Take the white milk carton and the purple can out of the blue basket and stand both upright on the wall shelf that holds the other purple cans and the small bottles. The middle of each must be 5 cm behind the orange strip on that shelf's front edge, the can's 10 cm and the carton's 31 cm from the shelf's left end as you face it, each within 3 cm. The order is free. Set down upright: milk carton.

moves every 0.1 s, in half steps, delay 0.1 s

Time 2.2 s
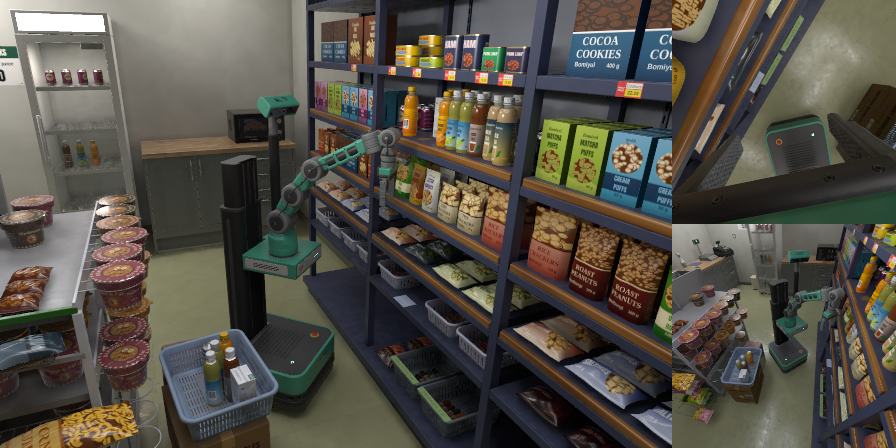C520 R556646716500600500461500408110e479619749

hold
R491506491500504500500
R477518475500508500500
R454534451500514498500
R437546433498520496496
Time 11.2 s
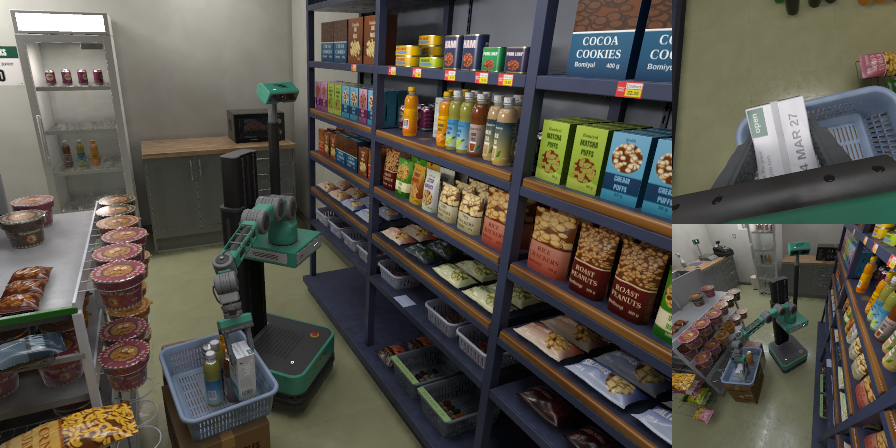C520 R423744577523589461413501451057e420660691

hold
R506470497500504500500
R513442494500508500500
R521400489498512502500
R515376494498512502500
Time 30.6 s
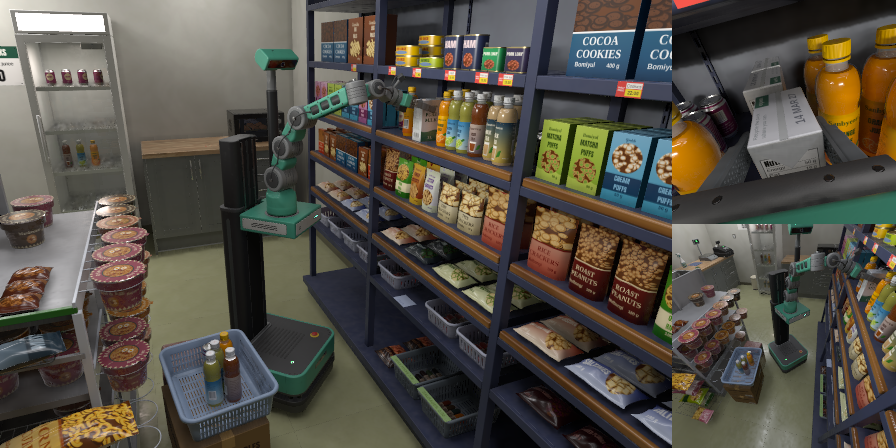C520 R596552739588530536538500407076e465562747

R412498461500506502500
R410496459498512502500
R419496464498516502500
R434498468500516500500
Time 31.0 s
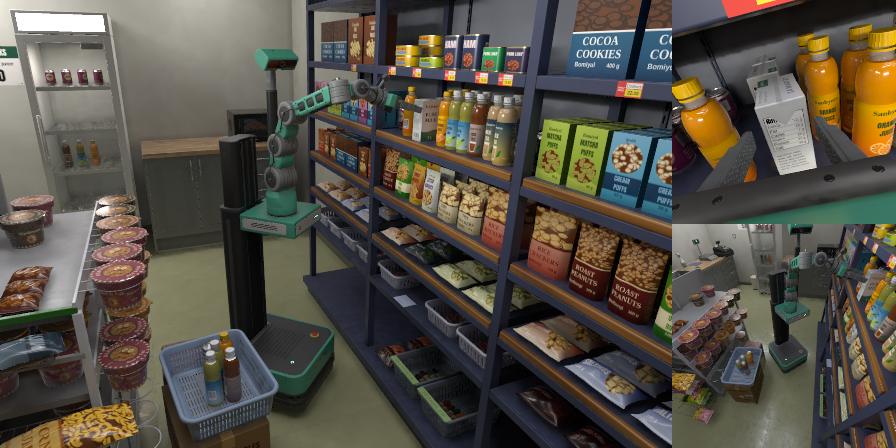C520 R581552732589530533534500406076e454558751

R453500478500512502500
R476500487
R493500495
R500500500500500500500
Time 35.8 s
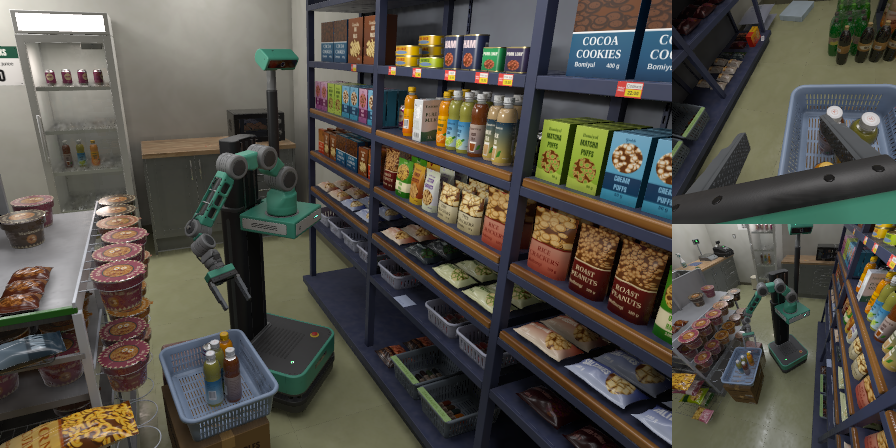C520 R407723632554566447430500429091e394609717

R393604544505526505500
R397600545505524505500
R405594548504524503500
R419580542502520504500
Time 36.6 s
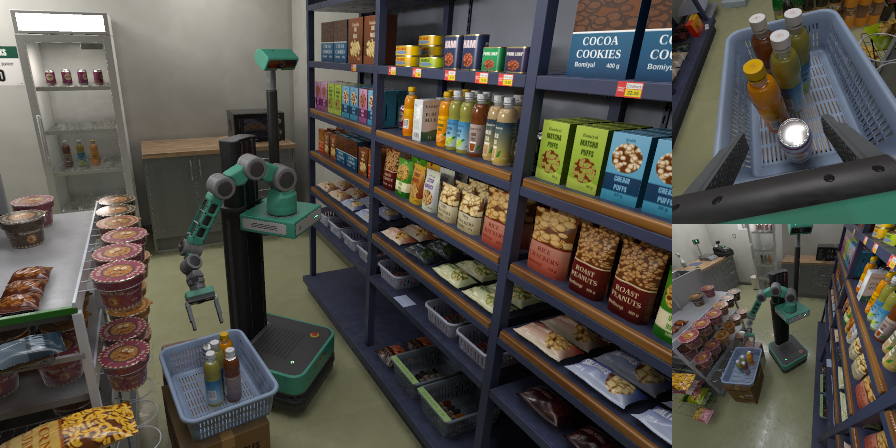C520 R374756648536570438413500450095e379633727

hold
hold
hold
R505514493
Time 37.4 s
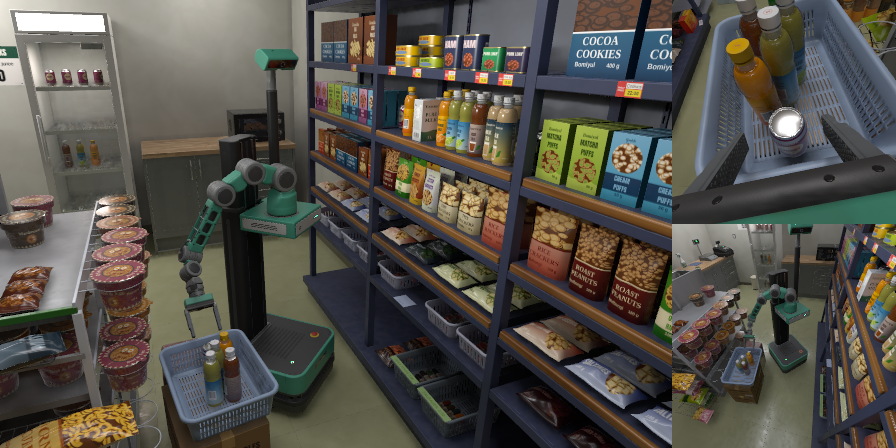C520 R373765647535571438413500451095e379641727

R517558474
R513550476
R513544478500502500485
R510538481
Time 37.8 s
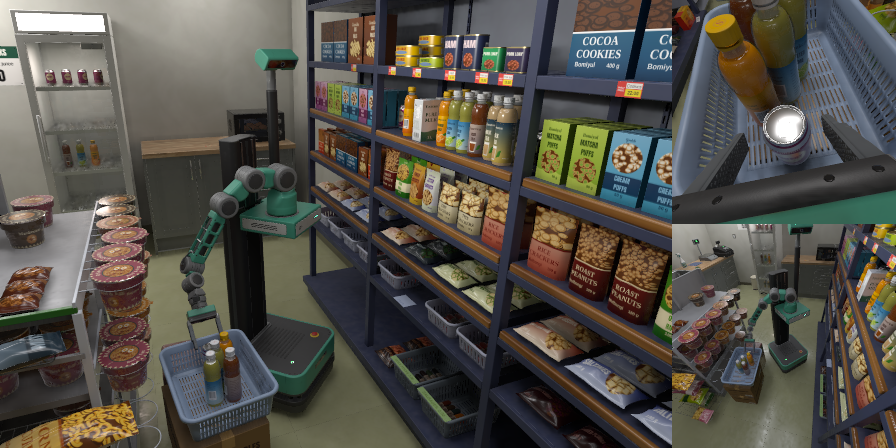C520 R376775642535571438413500451095e382653724

R508532485
R506524487
R505518491500500500477
hold
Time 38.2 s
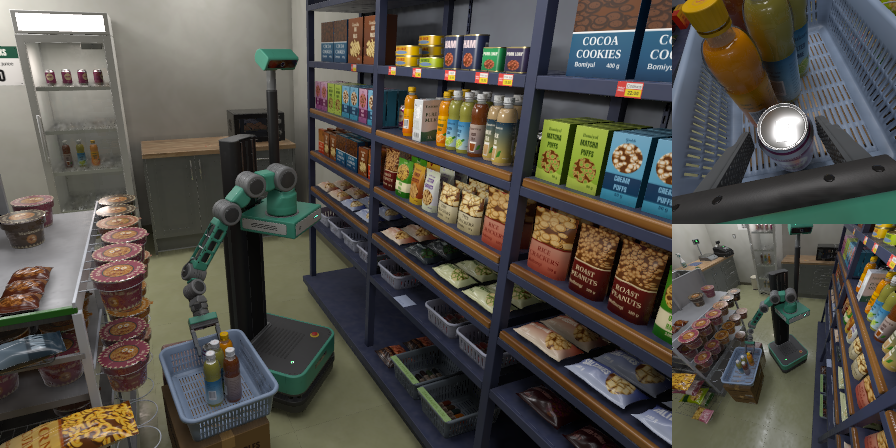C520 R378781639535571438413500451072e385662723

R502504500
hold
hold
hold
R500488500
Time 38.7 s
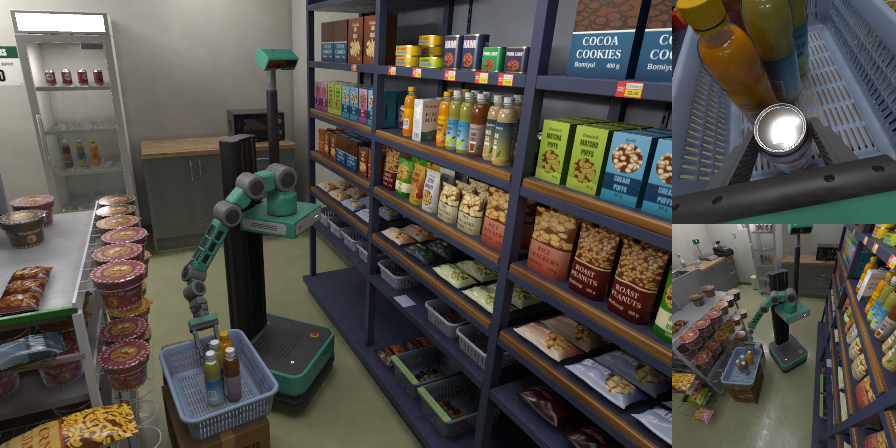C520 R378781639535571438413500451065e385662723

R500474500
R500452500
R500434502
R501414506
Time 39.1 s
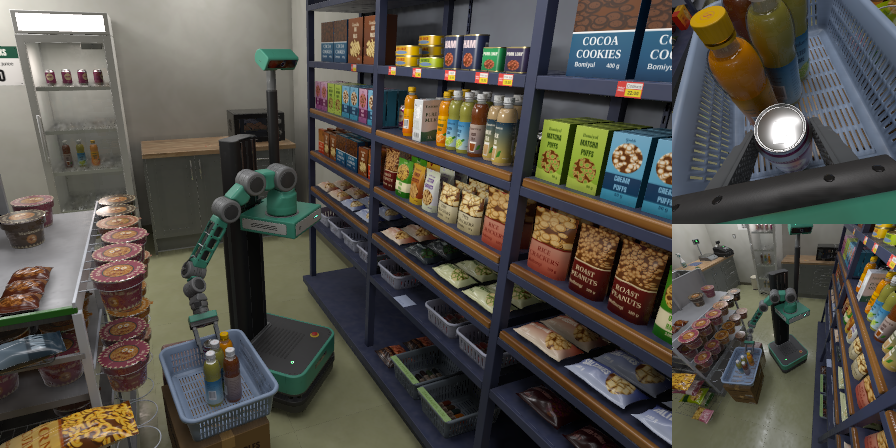C520 R378776639535571438413501452065e384657723

R503398508
R506382513
R508370519
R509368525
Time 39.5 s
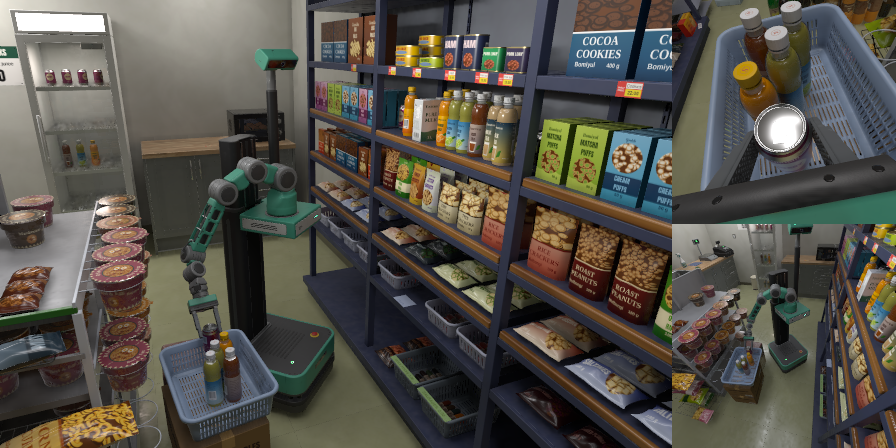C520 R379754641534571438412500452065e383631722

R510374529
R509394527
R509416521
R508450513
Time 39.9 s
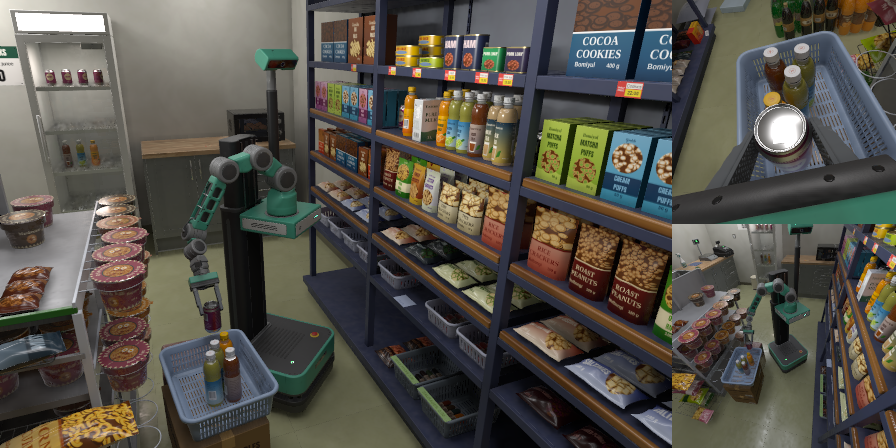C520 R381734646534571438412500452065e385611727

hold
hold
R498498500498500500500
hold
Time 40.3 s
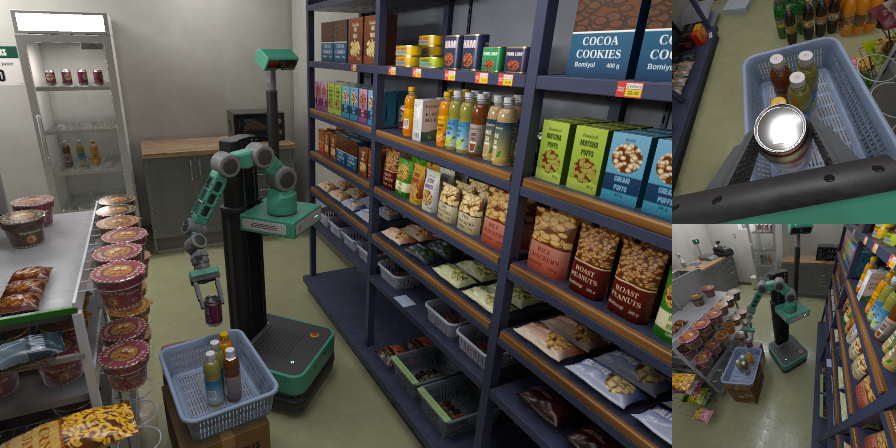C520 R381732647535571438413500451065e386609727

hold
R500498500
R500482498
R498454498
R493416495500498500500
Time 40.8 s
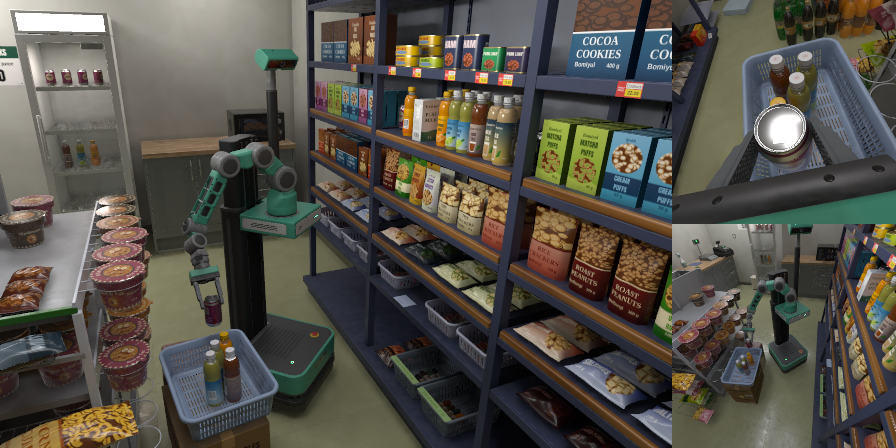C520 R381730647535571438413500451065e387607728

R491384491500494500500
R496354482500488500500
R505334473500482500500
R526322469500478500500
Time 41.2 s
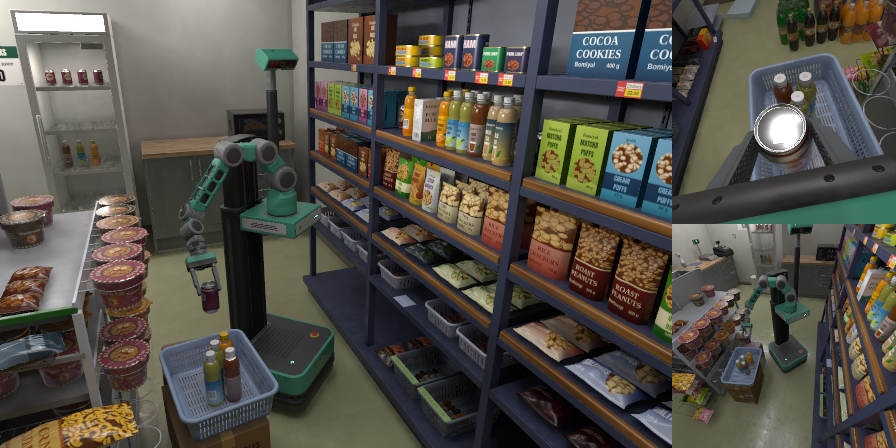C520 R380712645536571439414500449065e390596731

R550322466498474500500
R581334468498472498500
R607348471498470498500
R632364476500472498500
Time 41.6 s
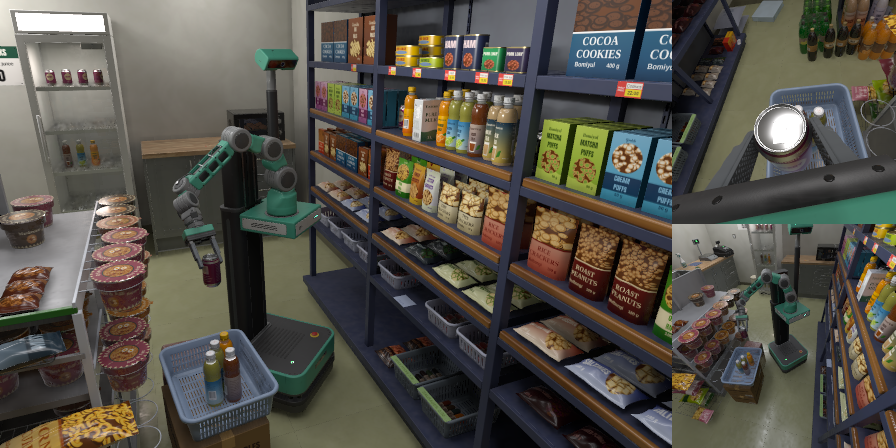C520 R388681639545571445423500437065e399582733

R649378483500474500500
R660390490500476500500
R667400497500476498500
R670406503500476498500
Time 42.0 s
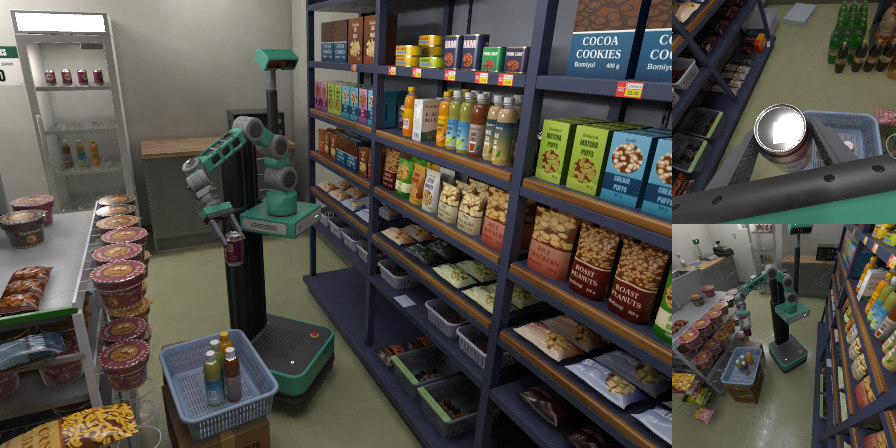C520 R417655635554571455436500424065e416570736

R670412509498478498500
R673414515498480498500
R672416523500480498500
R671418529500480498500
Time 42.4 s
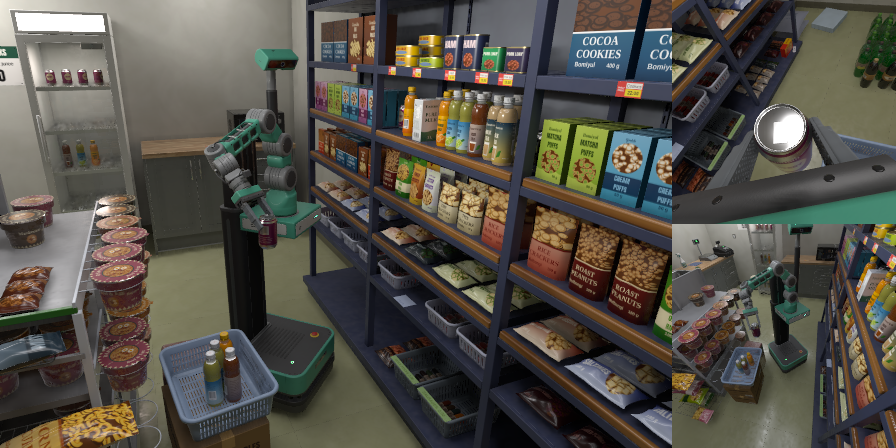C520 R445641636559571461445500416065e425565740

R670418537500480500500
R667420548500482500500
R664418558500482498500
R658416571500482498500
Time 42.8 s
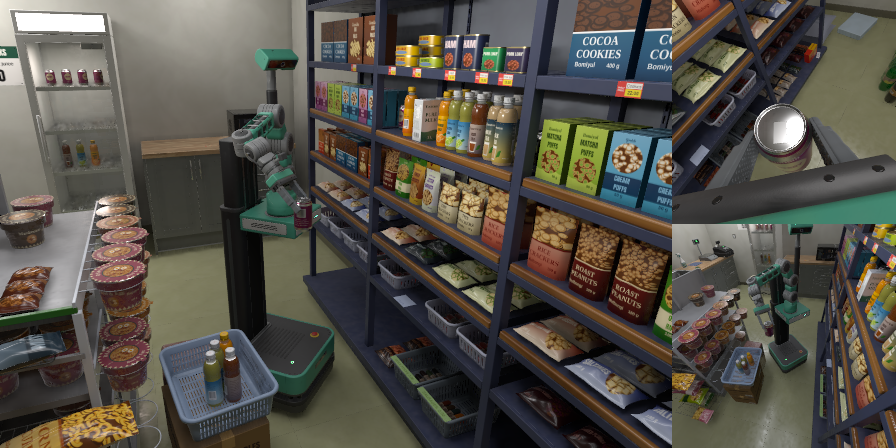C520 R480625643563571470457500410065e436560748

R652414584498480498500
R639412600498480498500
R625412615500480498500
R609412630500482498500
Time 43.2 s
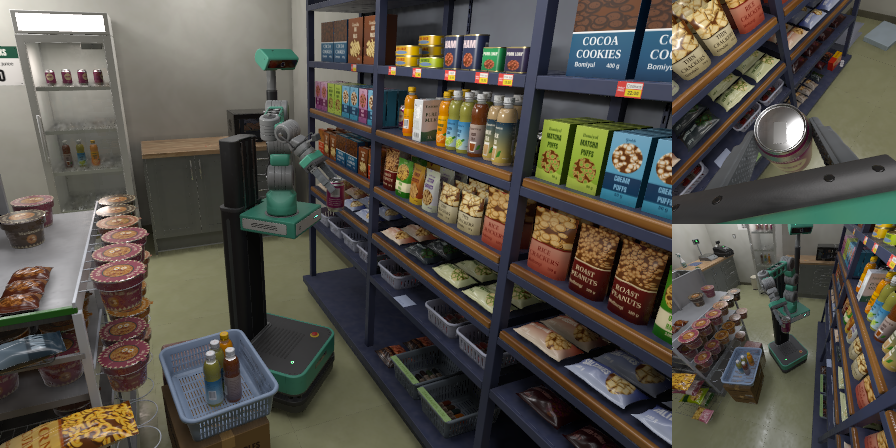C520 R505612655566571476467499406065e439558754

R594414643500482498500
R578416656500482498500
R565416663500482498500
R551418669502482500500
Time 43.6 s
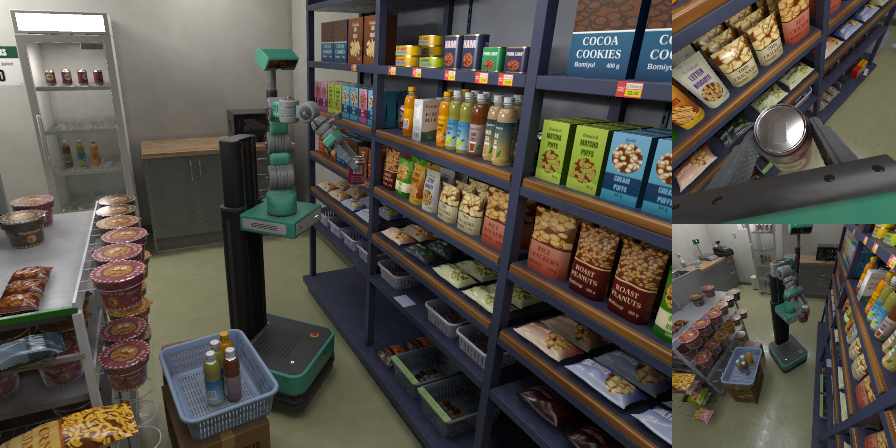C520 R525594684569571484479499402065e438556771

R544420674500482500500
R534424677500482500500
R528426678500482498500
R524428678502482498500
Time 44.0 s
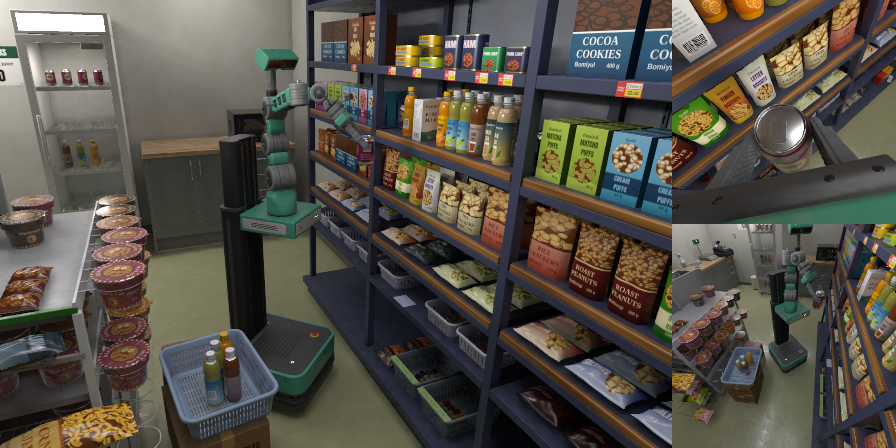C520 R534581716570571492489499401065e429557781

R524432678502480498500
R528434678502478498500
R536436675502476498500
R549440663502472498500
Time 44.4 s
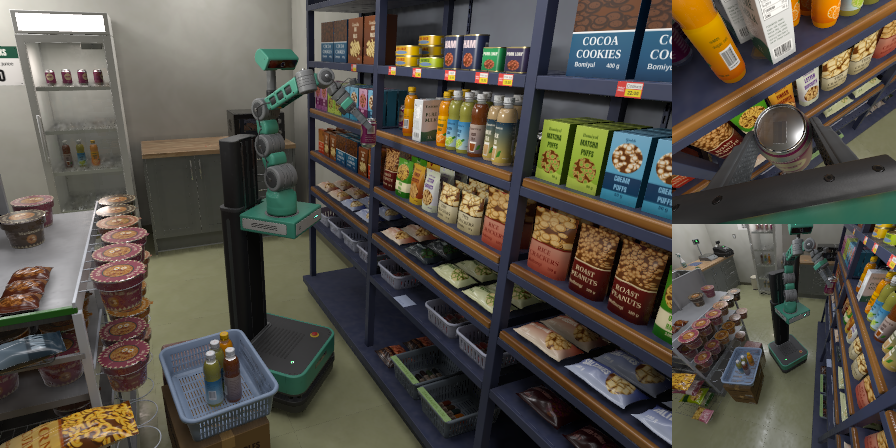C520 R539568748571571500501499400065e420558779

R565450647502468500500
R580464623502468500500
R593476599502470498500
R598488576502474498500
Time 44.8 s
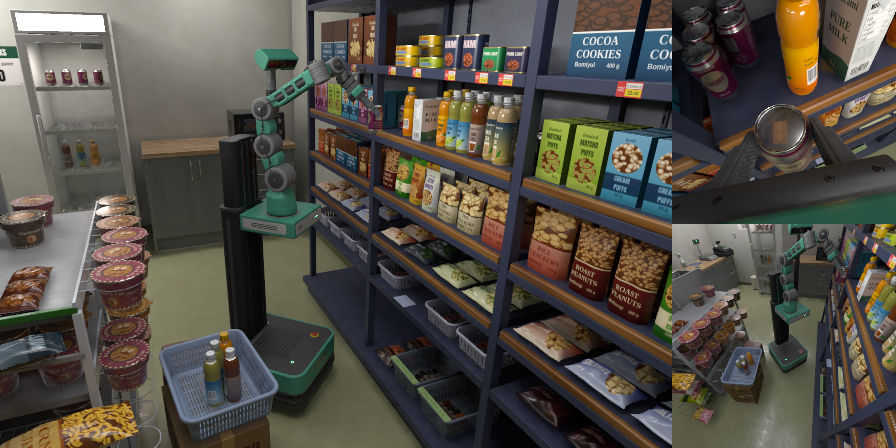C520 R551560774568572514520500402065e431555769

R596496557502478498500
R586502542500484498500
R575504533500490498500
R558506527500494498500
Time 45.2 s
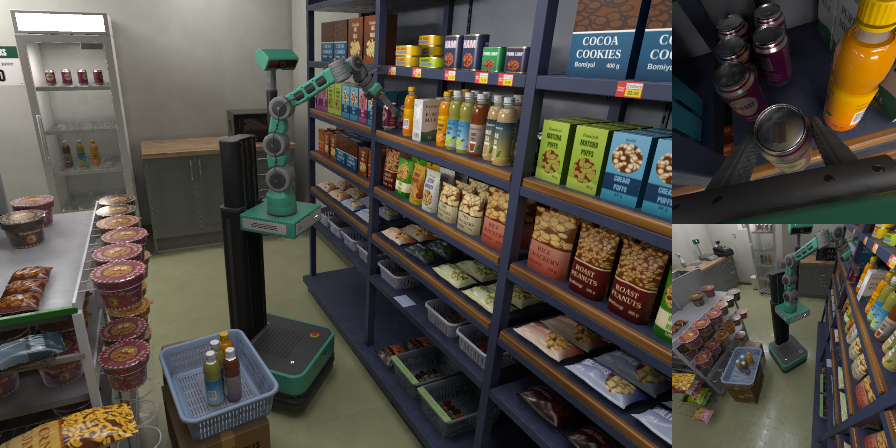C520 R568560784566571522532500405065e448555766

R545504523
R530504514
hold
R502498502
